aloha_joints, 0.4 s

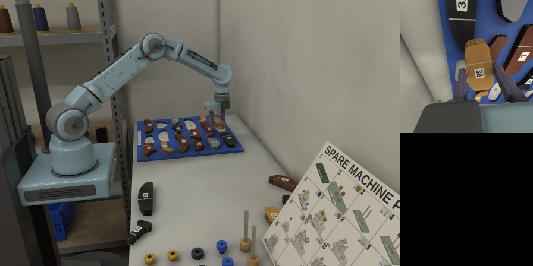R joints -31 54 -18 71 -2 69 67, 650 238 858, -1 0 -100, -96 -27 1, 44. Torso joints 469. Base. Camera 350 -1164 1367, 13 92 -37, 99 -15 -3
[-0.545, 0.940, -0.314, 1.233, -0.033, 1.197, 1.167, 0.61, 0.469, 0.000, 0.000, 0.000]

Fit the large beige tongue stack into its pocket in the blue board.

[-0.597, 1.082, -0.378, 0.954, -0.029, 1.376, 1.404, 0.49, 0.469, 0.000, 0.000, 0.000]
